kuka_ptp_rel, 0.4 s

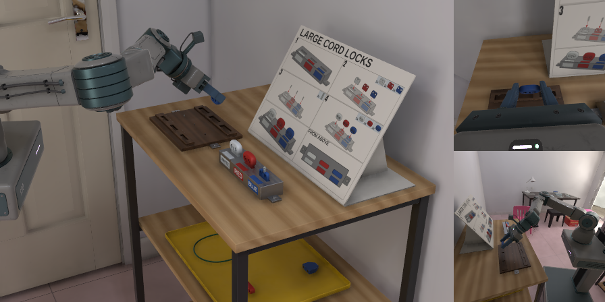R joints 36 77 88 119 55 -63 74, 619 217 944, 68 28 -68, 38 -93 1, 43. Torso joints 503. Camera 520 -1349 1559, 7 89 -44, 100 -8 -1

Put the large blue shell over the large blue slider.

PTP_REL {A1 12.40, A2 -0.93, A3 1.95, A4 -0.11, A5 6.21, A6 7.40, A7 -11.40}
GRIP(33.4)
